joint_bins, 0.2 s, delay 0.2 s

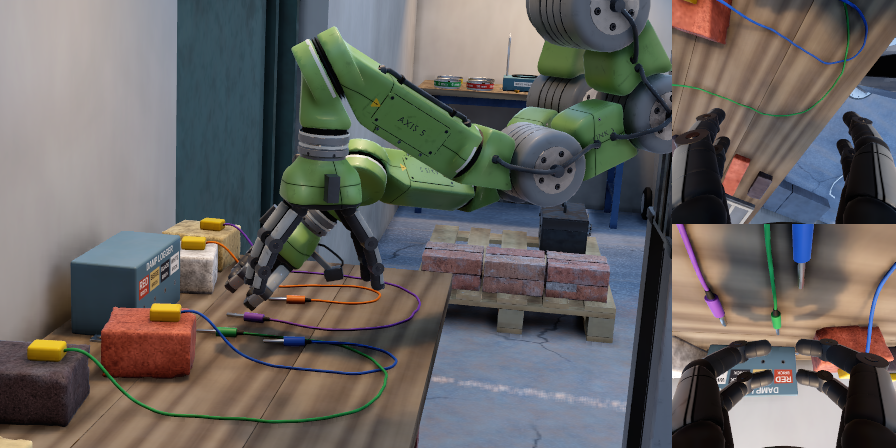R joints -49 -4 47 57 129 81 110, 534 157 69, 66 10 -74, -15 99 0, 23, tips 18 -20 131, 18 20 130, -18 20 130, -18 -20 130. L joints 30 -37 92 64 107 164 105, 383 366 166, 3 -1 -100, -88 -47 -2, 126, tips 18 74 147, 18 -74 147, -18 -74 147, -18 74 147. Torso joints 736. Base. Camera 169 1551 516, 16 -96 -23, -98 -17 4

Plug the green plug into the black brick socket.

132 137 118 120 130 118 136 48 128 128 128 128 128 128 128 128 128 128 128 128 128 128 128 128 128 128 128 255 128 128 128 128 128 128 128 128 128 128 128 128 128 128 128 128
